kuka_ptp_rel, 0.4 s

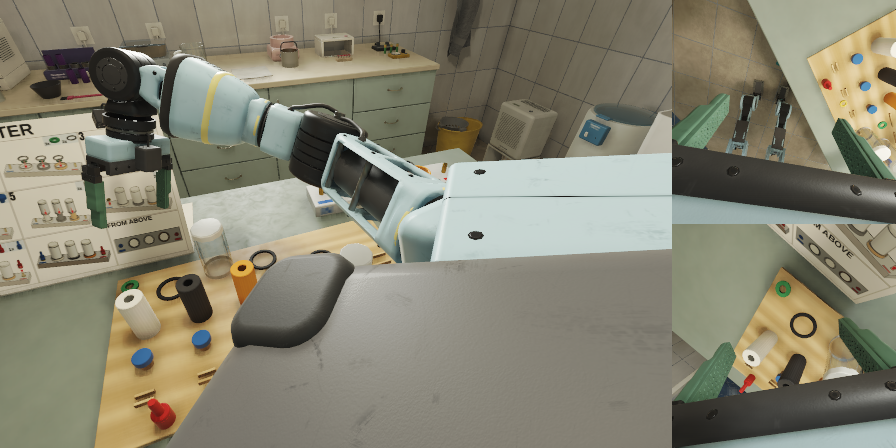R joints 100 49 -56 67 91 -99 18, 600 -380 164, 7 35 -94, -1 -94 -35, 110. L joints 126 3 -67 84 -80 114 -94, 431 -34 318, 0 0 -100, 0 -100 0, 110. Torso joints 432. Base. Head -70 40. Camera 130 -80 502, 26 -72 -64, -94 -34 0

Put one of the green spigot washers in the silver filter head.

R: PTP_REL {A1 9.46, A2 -9.91, A3 -9.76, A4 -6.59, A5 -5.99, A6 -4.35, A7 1.22}
L: PTP_REL {A1 0.08, A2 -0.04, A3 0.03, A4 -0.06, A5 0.02, A6 0.04, A7 0.00}
